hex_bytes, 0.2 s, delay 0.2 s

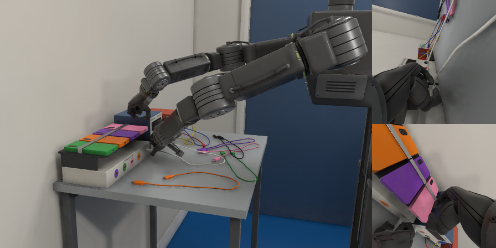R -156 289 1241, 16 91 39, -92 0 38, 6, tips 15 26 91, 15 54 92, 5 37 62, -8 34 55, -18 32 50. L -115 414 1250, -54 77 34, -25 24 -94, 4, tips 15 -27 90, 15 -51 91, 6 -36 59, -8 -34 53, -18 -33 48. Base. Camera 1255, 0 24 97, 100 -1 0

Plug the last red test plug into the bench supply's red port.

7FB7FB7FD800800800EA480080080080080080080080080080080080080080080083180B6DE7EA7EE77DEBC800800800800800800800800800800800800800800800800800800
